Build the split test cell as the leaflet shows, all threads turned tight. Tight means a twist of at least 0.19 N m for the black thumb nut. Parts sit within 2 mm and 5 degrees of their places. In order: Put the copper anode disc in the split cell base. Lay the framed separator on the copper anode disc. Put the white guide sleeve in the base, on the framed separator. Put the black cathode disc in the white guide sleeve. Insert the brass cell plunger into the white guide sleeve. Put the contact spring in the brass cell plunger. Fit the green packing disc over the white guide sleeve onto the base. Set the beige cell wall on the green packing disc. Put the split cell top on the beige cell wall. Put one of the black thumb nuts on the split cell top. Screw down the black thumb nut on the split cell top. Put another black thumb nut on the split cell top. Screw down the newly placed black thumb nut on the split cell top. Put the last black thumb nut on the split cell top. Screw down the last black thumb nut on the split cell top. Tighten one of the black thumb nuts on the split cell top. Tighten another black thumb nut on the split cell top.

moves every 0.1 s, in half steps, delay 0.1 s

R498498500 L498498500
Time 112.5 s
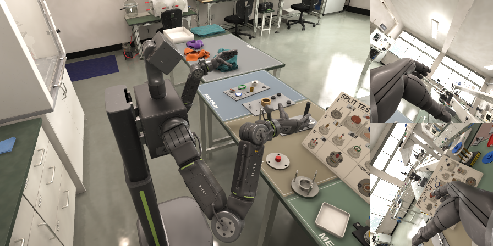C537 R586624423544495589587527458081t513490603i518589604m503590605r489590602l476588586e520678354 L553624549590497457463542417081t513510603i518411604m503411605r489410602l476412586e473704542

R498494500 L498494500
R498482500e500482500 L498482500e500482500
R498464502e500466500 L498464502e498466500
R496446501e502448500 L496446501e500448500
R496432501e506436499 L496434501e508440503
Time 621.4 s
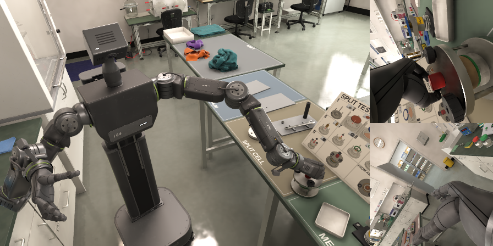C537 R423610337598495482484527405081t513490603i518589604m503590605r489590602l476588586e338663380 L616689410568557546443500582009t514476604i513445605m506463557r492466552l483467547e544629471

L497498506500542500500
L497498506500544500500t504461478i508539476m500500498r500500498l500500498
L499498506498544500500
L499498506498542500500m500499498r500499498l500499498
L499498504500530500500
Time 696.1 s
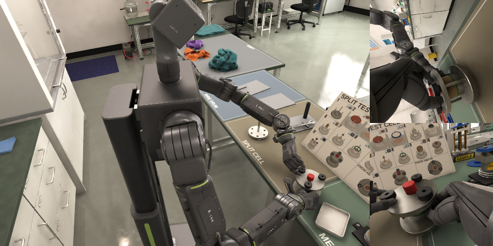C537 R602702396520559578597499476000t514537602i514540604m505538553r491536547l481535542e508665327 L601690414563558448564500577022t513485604i512438605m505463558r491466551l482466546e536641499

Lm500501504r500500504l501501503
Lt500499500m500500502r500500502l500500501
Lm500500501l500500501
Lm500500501r500500501l500500501
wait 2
Rt500525485i504482490l501500501
Rt503535474i506471479
Rt504536473i507470478 L500498502
Rt504527483i506475484 L502498502t500497500i500503500
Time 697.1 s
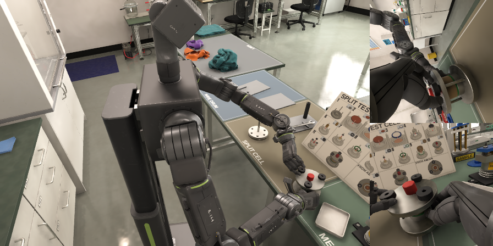C537 R602702397520559578597499476000t513537602i514541604m505538553r491536547l482535543e508665327 L601690414563557448564500577021t512484605i513438605m505463562r491466555l482467550e536640499

Rt502510496i502490496 Lt500495500i500505500
Rt501500500i500501500 Lt500495500i500505500
Rt499499500 Lt500495500i500506500
Rt498499499i499503500 L498498500t500495500i500506500
Rt499499499i499503500 Lt500499500i500502500
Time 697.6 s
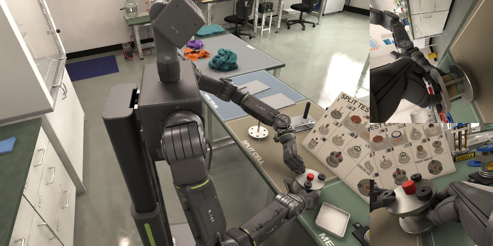C537 R602702397519559578597499476000t514534603i515541604m505538553r491536547l482535543e509665327 L602689414563557448564500577013t513479605i513443606m505463562r491466555l482467550e536640499

Rt499495500i498509501m500500501r500499501 Lt502483495i503516495m500500499r500500499l500500499
Rt499493501i498514501m500501503r500499504l500498502 Lt504468486i506531485m500500497r500500497l500500498
Rt500493501i498516501m500499504r500499503l500498505 Lt506458476i508539474l501500498
Rt500495501i498515502m500498506r500499505l500500503 Li508539475m500500497l501500498
Rt500497501i498513502m500499504r500499504l500500502 Lt506458476m500500497r500500498l501499498
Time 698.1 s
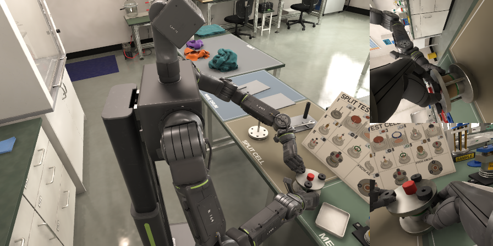C537 R601702396520559578597499476006t513526604i513552603m506538556r491535551l482533546e508665326 L602689414563557448564500577010t513476604i513446605m505463559r491466553l482467548e536640499

Ri499509502m500501503r500499504l500500501 Lt506459476r500500498
Ri499506501m500500502r500500502l500500501 Li509540475m500500497r500500498l500500498
Rm500500502l501500501
Ri499501501r500500501l501500501 Lt505461477i509541474m500500498r500500498l500500498
Ri500500501m500500501l500500501 Lm500500498r500499498
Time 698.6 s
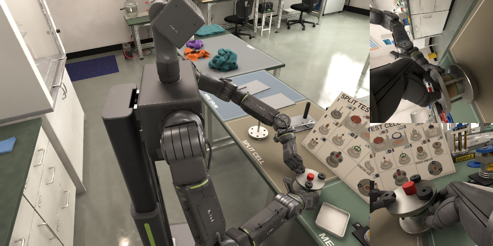C537 R602701396520559578597499476013t513524605i512561605m506537561r491534555l482533548e508665327 L602690414563557448564500577009t513475604i512444605m506463555r492466550l482467546e536640499

Ri500499501m500500501l500500501
R498500500i500498500 Lm500499498r500499498l500499498
R496498497t500498500
R494492489l501500501
R491484478t500497500i500499499
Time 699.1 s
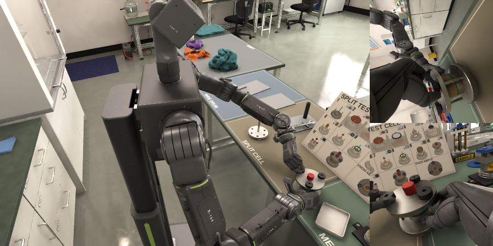C537 R602701396520559578597499476013t513523605i512560606m506537562r491534556l482533549e508664326 L602690414563557448564500577009t513474604i512443605m506462553r492465548l482465543e536640499

R489472466500498500500t500495500i500502499
R489460458500496500500t500498500i500500499 Lt505463478i510543473r500499499
R493444458496490501500t500495500i500504500
R498432465494482501500t500496500
R503428480491478503500
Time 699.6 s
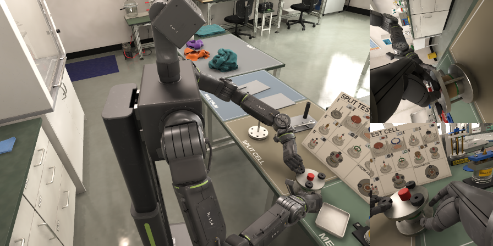C537 R600694389517560578598499479019t513518605i512561605m506537562r491534556l482533550e509658315 L602690415563557448564500577009t513474604i512443605m506462553r492464547l482465543e536640499

R505438495491478503500
R505456507493484503500
R502474514496490501500
hold
hold
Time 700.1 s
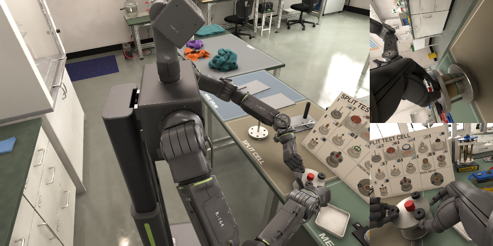C537 R601684389507564576600500491022t513515605i512563605m506537562r491534556l482533550e517650309 L602690414563557448564500577009t513474604i512443605m506462553r492464547l482465543e536640499

hold
hold
R499504506
R500510510
R503520519500498498500
R504526525
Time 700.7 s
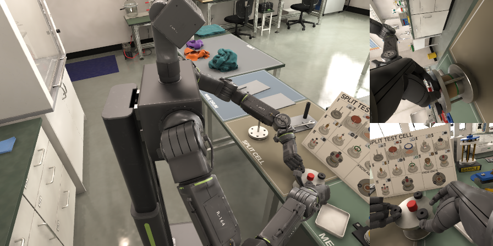C537 R601686391507564576600500491022t513515605i512563605m506537562r491534556l482533550e517651311 L602690414563557448564500577009t513474604i512443605m506462553r492464547l482465543e536640499

R502524525 Lt504463479
R501520520
R500512512
Rt500504500i500497500
R498500502t500506500i500495500
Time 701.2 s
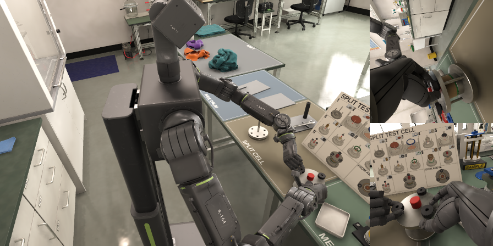C537 R602690395506564577600499492021t513516605i512563605m506537562r491534556l482533550e518654315 L602690414563557448564500577009t513474604i512443605m506462553r492464547l482465543e536640499

Rt500506500i500495500
Rt500505500i500495500
Rt500505500i500495500
Rt500504500i500499500
Rt500507498i501491498
Rt502523491i504475490m500500498r500500498l500500498
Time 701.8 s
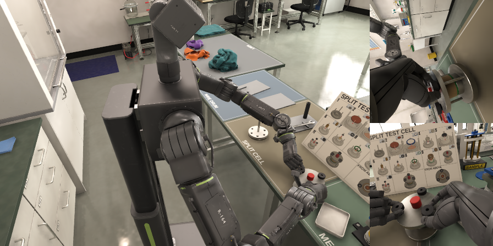C537 R602690395506564576600499492010t513524604i512557605m506537562r491534555l482533549e518654315 L602690415563557448564500577009t513474604i512443605m506462553r492464547l482465543e536640499

Rt505537480i508462479m500500497
Rt506539477i509460476r500500497l500500498
R498498500500504500500t505540477i509460476m500500497l501500498
R495498503500520500500t505539477i509460475r500500498
R493498505500540500500m500500497r500500498l500500498
R493498505500556500500r500500498l500500498
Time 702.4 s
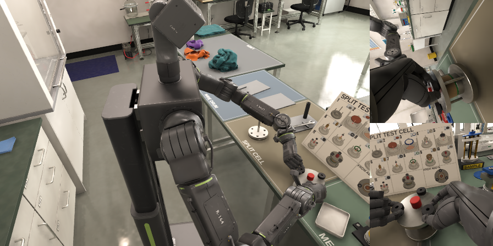C537 R602690395513564576599499484008t512526604i512557605m506537557r492533552l482533546e514659319 L602690414563558448564500577009t513474604i512443605m506462553r492464547l482465543e536640499

R493498503500564500500e414578618
R493500503500566500500t508537478i509458474m500500498r500500498l500501498
R496500501500564500500
R498502500500548500500
R500502498t511534480i508457474m500501498r500501498l500501499
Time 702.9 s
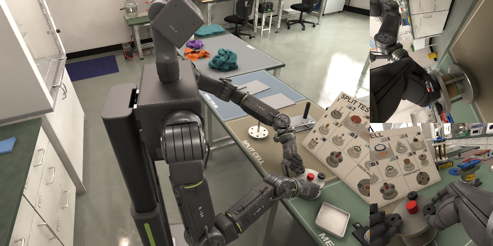C537 R601689396542564564583501445007t507529602i514559606m506537554r492533549l482534544e498672342 L602689415563557448564500577009t513474604i512443605m506462553r492464547l482465543e536641498

hold
Rt514533481i508457474
hold
hold
R498500498500500500500 Lt503463479i509543472
Rt515534481r500501499
